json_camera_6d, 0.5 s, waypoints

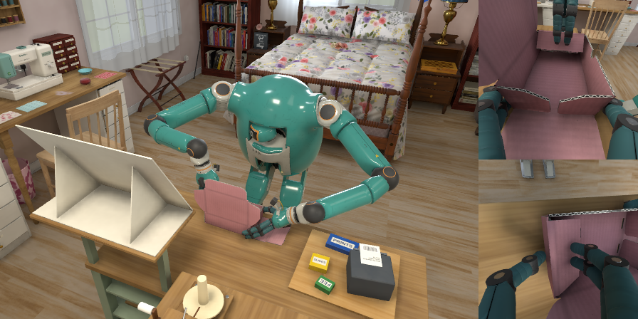R -91 167 1324, 24 88 40, 87 -2 -49, 35, tips 0 -27 146, 12 26 147, -12 25 146. L 56 226 1281, -82 22 54, 38 -49 78, 123, tips 0 64 146, 12 -79 144, -12 -73 145. Base. Camera 884, 1 -85 -52
{"right": {"position": [-0.091, 0.167, 1.324], "rotation": [0.422, -0.471, 0.775, 0.873, -0.019, -0.487], "gripper": 0.035, "thumb": [0.000, -0.027, 0.146], "index": [0.012, 0.026, 0.147], "middle": [-0.012, 0.025, 0.146]}, "left": {"position": [0.056, 0.226, 1.281], "rotation": [-0.433, -0.843, -0.318, 0.384, -0.492, 0.781], "gripper": 0.123, "thumb": [0.000, 0.064, 0.146], "index": [0.012, -0.079, 0.144], "middle": [-0.012, -0.073, 0.145]}, "base": [0.000, 0.000, 0.000]}

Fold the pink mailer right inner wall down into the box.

{"right": {"position": [-0.091, 0.188, 1.338], "rotation": [0.422, -0.473, 0.773, 0.905, 0.260, -0.335], "gripper": 0.035, "thumb": [0.000, -0.026, 0.146], "index": [0.012, 0.025, 0.147], "middle": [-0.012, 0.025, 0.147]}, "left": {"position": [0.056, 0.226, 1.281], "rotation": [-0.434, -0.843, -0.319, 0.385, -0.493, 0.780], "gripper": 0.107, "thumb": [0.000, 0.056, 0.148], "index": [0.012, -0.076, 0.145], "middle": [-0.012, -0.067, 0.147]}, "base": [0.000, 0.000, 0.000]}
